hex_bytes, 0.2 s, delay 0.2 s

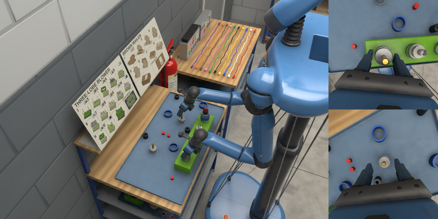R 95 1449 1400, -27 94 21, 62 0 78, 62. L 106 1434 1058, -27 94 22, 63 0 78, 57. Base. Camera 1557, -1 71 70, 100 2 0

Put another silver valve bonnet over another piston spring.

80080080080080080057B81C7FE7BC800800800568800800800
